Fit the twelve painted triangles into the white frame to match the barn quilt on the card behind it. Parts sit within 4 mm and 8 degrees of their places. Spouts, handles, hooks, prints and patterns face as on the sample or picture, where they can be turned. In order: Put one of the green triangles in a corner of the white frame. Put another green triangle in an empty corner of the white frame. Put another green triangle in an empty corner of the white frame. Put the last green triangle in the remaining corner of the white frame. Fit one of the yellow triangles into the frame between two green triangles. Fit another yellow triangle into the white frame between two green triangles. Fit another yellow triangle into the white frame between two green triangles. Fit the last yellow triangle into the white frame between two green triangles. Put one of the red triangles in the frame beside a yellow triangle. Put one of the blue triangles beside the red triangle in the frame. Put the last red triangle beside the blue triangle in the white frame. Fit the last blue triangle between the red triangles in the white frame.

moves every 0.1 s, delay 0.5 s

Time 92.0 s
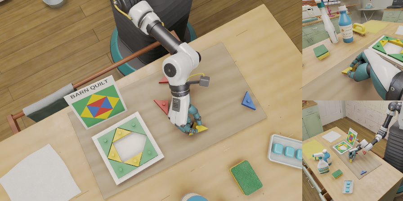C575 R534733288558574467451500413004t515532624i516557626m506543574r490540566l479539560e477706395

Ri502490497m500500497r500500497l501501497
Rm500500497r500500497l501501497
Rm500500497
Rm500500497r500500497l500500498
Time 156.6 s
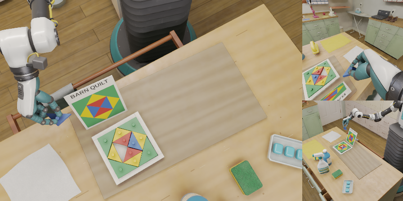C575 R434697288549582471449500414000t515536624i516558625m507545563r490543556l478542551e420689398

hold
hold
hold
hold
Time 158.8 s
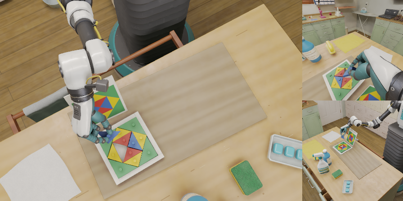C575 R474701275553582476459500409000t515536624i516558625m507545563r490543556l478542551e440694382

B501492553
B501494542
B501496527
B500498512
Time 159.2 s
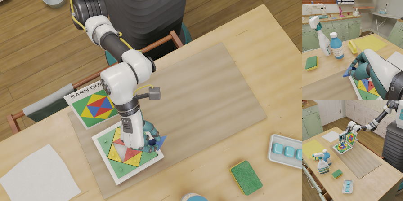C575 R509701272557582488480500402000t515536624i516558625m507545563r490543556l478542551e453694369

hold
hold
Rt500508498
hold
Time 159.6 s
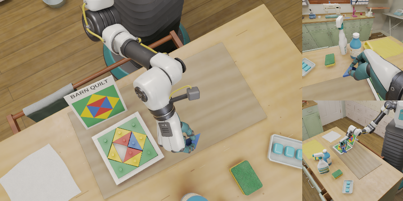C575 R529701273558582495492500400000t515536624i516558625m507545563r490543556l478542551e461694362

hold
hold
hold
hold
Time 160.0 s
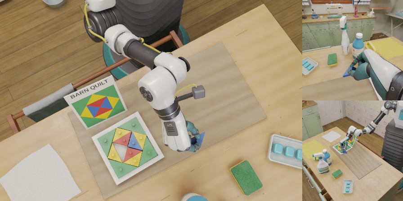C575 R530701274558582496493500400000t515536624i516558625m507545563r490543556l478542551e461694362

R499499502
R499502502500501499500
R496508503500502497500
R494514505500502496500
R491521506501503494500
R489527507501504493500
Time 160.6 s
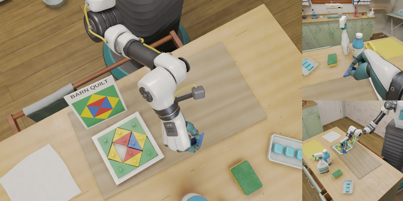C575 R530701273558582496493500400000t515536624i516558625m507545563r490543556l478542551e461694362

R488534507501505492500
R489539506500505493500
R492541505500504495500
R496539504500502497500
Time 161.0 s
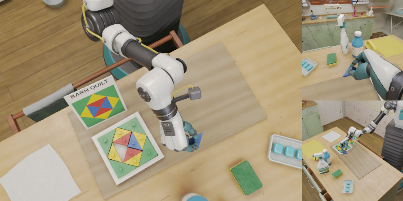C575 R528706274561579494491500400000t515536624i516558625m507545563r490543556l478542551e457696365

R499531503500501498500
R500520502
R500510501
hold
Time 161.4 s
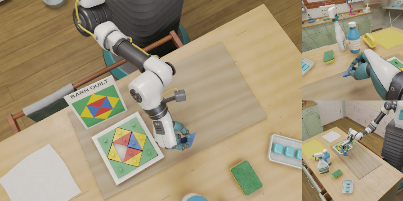C575 R524720276568573491484503401000t515536624i516558625m507545563r490543556l478542551e451700372

hold
hold
R500499501
R500501501501500500500
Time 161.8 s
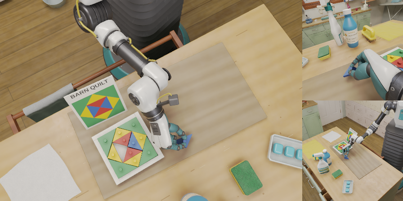C575 R523731276569571490483503401000t515536624i516558625m507545563r490543556l478542551e451702375

R500502501502500500500
R500502500502501500500
Rt502508497
R500500501501500500500
hold
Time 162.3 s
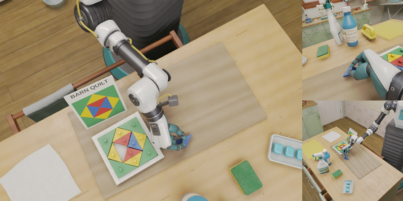C575 R523732276569571491483503401000t515536624i516558625m507545563r490543556l478542551e452702375

hold
hold
hold
hold
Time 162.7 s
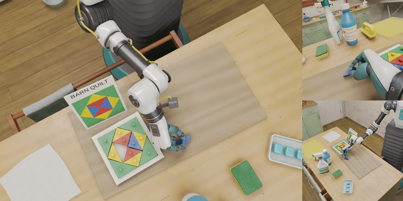C575 R523733276569571492483506402000t515536624i516558625m507545563r490543556l478542551e452701374

R501499501
hold
hold
R500499501
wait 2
Rt500504499i500496499
Rt499500500i500500501
Rt500498500i500502500
Rt500496500i499504500
Rt500489500i499511499m500500502r500499502l500499501
Rt500487500i499516499m500497504r501497503l501497503
Ri499517499m499499507r500498506l501498505
Rt500495500i500513500m499500506r500499504l500499503
Ri500501501m500501506r500500503l500500502
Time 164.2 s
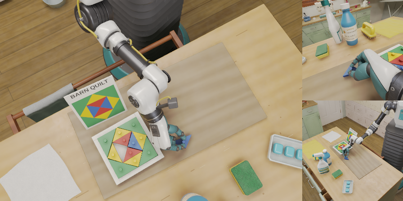C575 R523733276569571492483506402003t515534624i516559625m507545563r490543556l478542551e452701374

Ri500496501m500500505r500500502l500500502
R501496501r500500502
R501494501i500497500r500500502
R500487501500501500500r500500502l501500502
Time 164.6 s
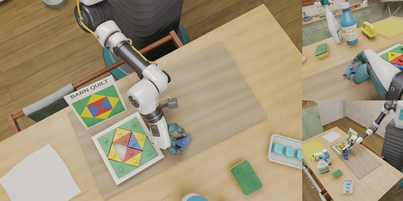C575 R523734276569572492483506402024t515522624i515577624m506543569r490540561l478539555e452701374

R500478501500502500500r500500502
R500473502500506500500r500500502
R501474503499512501500l500500501
R502481504499519501500l500500501
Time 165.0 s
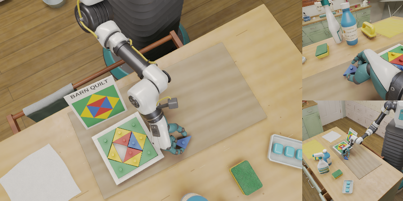C575 R523733276569572492483506402022t515521624i515573625m506543574r490540563l478539557e452701374

R503488504499525501500
R503495504499529501500
R503498505498531502500
R503499505498532502500
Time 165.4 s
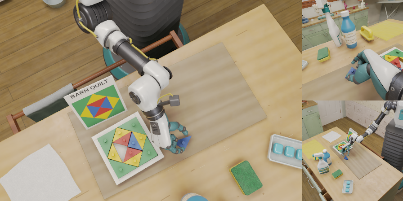C575 R523725276568572487475506403022t515521624i515573625m506543574r490540566l479539559e452701374

R503500504498533501500
R504500503498533501500
R504499503498532501500
R504499503499531501500
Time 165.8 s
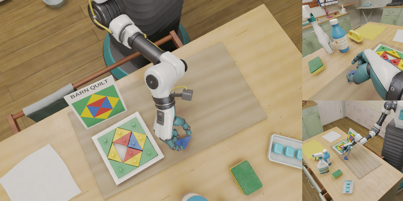C575 R523722277557572462441504419022t515521624i515573625m506543574r490540566l479539559e466704380

R504502503499529501500
R503505502498524500500
R502507502499517500500
R500507502499510500500
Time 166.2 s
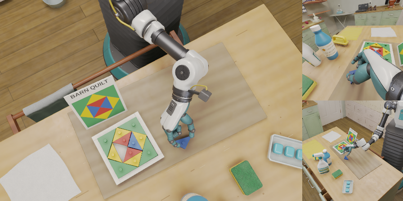C575 R523722277534572439412501452022t515521624i515573625m506543574r490540566l479539559e483702382

R500506502
R500504502
hold
hold
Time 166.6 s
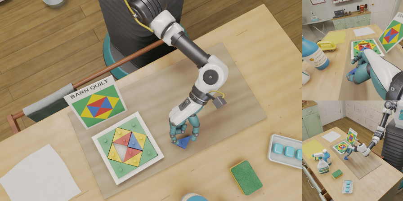C575 R524724277512571430401500484022t515521624i515573625m506543574r490540566l479539559e495695377

hold
R500504501t500504500i500496500
R499509501
R499513500t500504500i500495500
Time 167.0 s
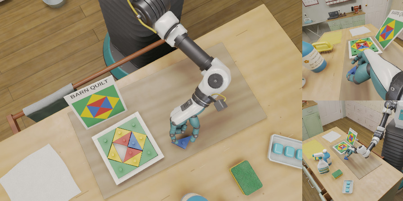C575 R523727277509571430401500487022t515521624i515573625m506543574r490540566l479539559e496694377

R499513500t500504500i500495500
R500510501t500504500i500495500
R500505501i500495500
R500501502t500504500i500495500
Rt500504500i500495500
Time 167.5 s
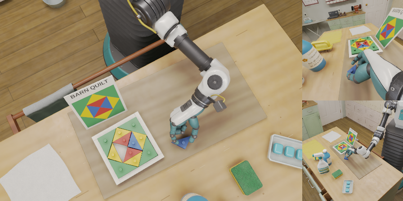C575 R523730277509571430401500487017t515525624i515569625m506543574r490540566l479539559e496693376

Rt500504500i501495500
Rt500504500i501495500
Rt500499500i501495500
R500498501i500495500
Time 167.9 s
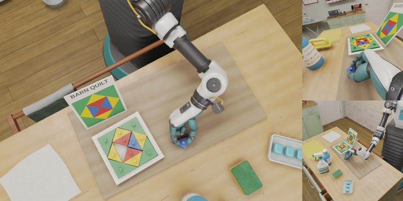C575 R523734276509571430401500487010t515529624i515564625m506543574r490540566l479539559e497693376

Rt500503499i500496499
Rt500507498i500497498m500500497r500500498l500500498
Rt500506499r500500497
Rt500505499i501497499m500500497l501500497
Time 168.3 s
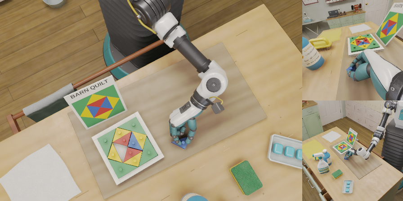C575 R523734277509571430401500487004t516532624i516559626m506543574r490540566l479539559e496693376

Rm500500497r500500497
R500495501m500500497r500501498l500501498
R500490501i500496499r500501498
R499482501
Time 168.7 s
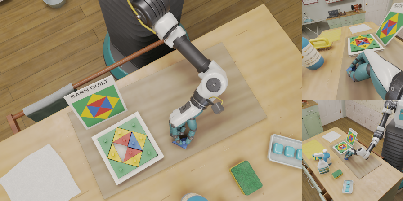C575 R523734277509571430401500487002t516533624i516557625m506543572r490540564l478539558e496693376

R498475502500498500500
R495470501500494500500
R491467500500488500500
R486469498500482500500
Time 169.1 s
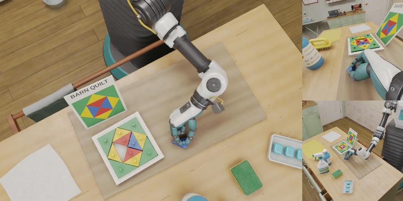C575 R523732276509571430401500487002t516534624i516557625m506544569r490541561l479540555e496693376

R481476497500477500500
R478483497500473500500
R477486497499471500500
R478488497499472500500
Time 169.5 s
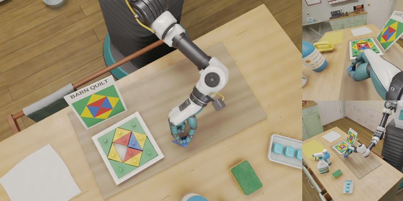C575 R522722276515571431402500479002t516533624i516556625m506543569r490541561l478540555e492696378

R478490497499473500500
R478492496500473500500
R478493496500474500500
R479493496500476500500
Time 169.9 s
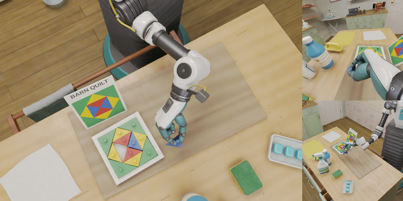C575 R515715275538571440415500447002t516533624i516556625m506543569r490541561l478540555e474703380

R479495497500477500500
R480496497500478500500
R480497496500478500500
R479498496500479500500
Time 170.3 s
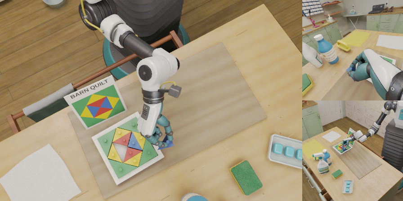C575 R507712274556571458440500420002t516533624i516556625m506543569r490541561l478540555e448702376

R479499496500480500500t500504499i501495498m500500499r500501499l501500499
R480501496500481500500t500505499i501494498
R481501496500482499500t500503500i501496499
R481502496501484499500t500504499
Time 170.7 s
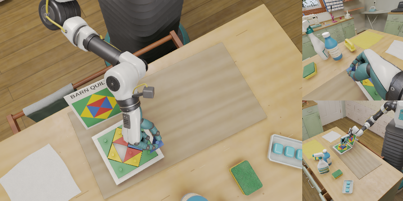C575 R499711273567571477468500405002t516533624i516556625m506543569r490541561l478540555e422688369

R483502497500487500500
R485502497500488500500t500506498i500495498
R486503498500490500500t500505499i500496498m500501499r499500499
R486503498500491500500t500504499
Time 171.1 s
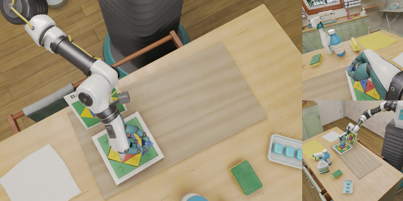C575 R491712272571571495494500400002t516533624i516556625m506544568r490542560l479540554e408669362

R486504499500491501500
R485505499501490500500i501497499
R485506498500489500500t501505499i501496499
R485511499500489499500t501504499
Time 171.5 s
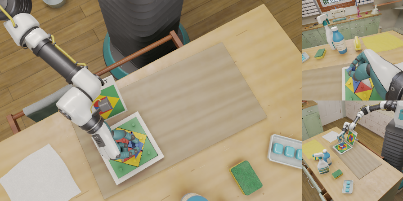C575 R484713270571570507511500401002t515534624i516556625m506544568r490542560l479540554e405658357

R486515499500490500500i500496499
R490518500500493500500m500499501r500500501
R493519501500496500500
R497517502
